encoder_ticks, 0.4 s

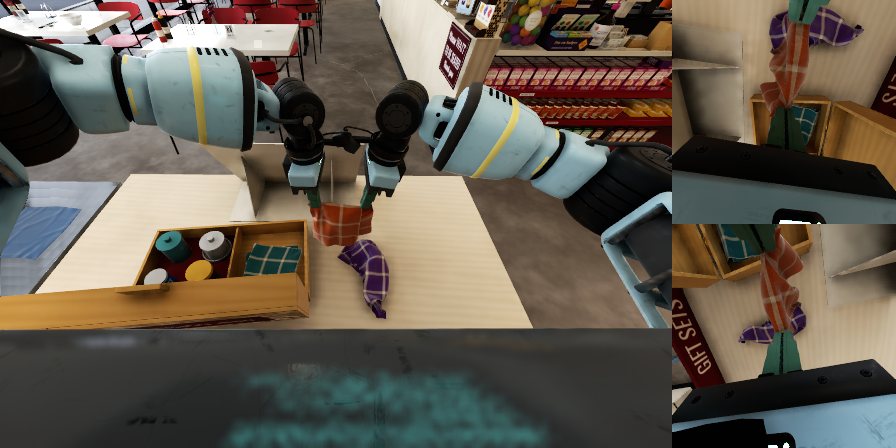R joints 92 26 -80 92 87 -87 -24, 480 -67 230, -1 18 -98, 100 -1 -1, 2. L joints 116 16 -113 87 -72 69 149, 484 46 229, 0 -7 -100, -99 11 -1, 2. Torso joints 504. Base. Head 0 52. Camera 106 1 623, 62 0 -78, 0 -100 0
3098,2339,1134,3090,3042,1059,1769,2,3364,2228,764,3034,1226,2837,3738,2,504,0,0,2048,2047,2634

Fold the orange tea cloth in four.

3098,2339,1134,3090,3041,1059,1771,1,3364,2230,764,3036,1225,2836,3738,0,504,-1,-65,2049,2045,2634
